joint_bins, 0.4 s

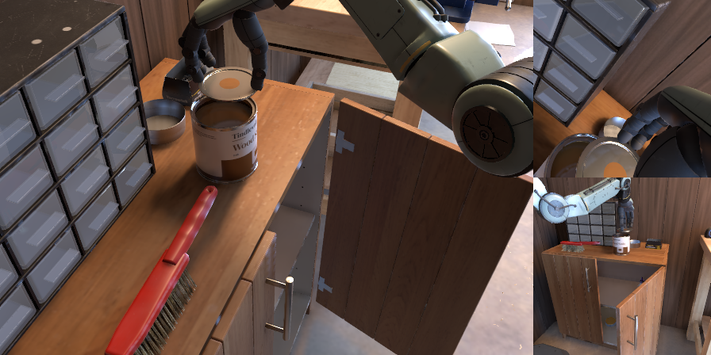R joints -56 35 79 22 -83 -35, 386 612 968, 1 0 -100, -7 100 0, 78, tips 19 9 149, 27 103 150, 5 108 150, -16 100 145. Torso joints 692. Camera -252 304 1398, 69 26 -68, 36 -93 1

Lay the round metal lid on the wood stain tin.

124 125 132 129 128 128 139 128 131 127 129 126 128 128 127 128 128 128 128 128
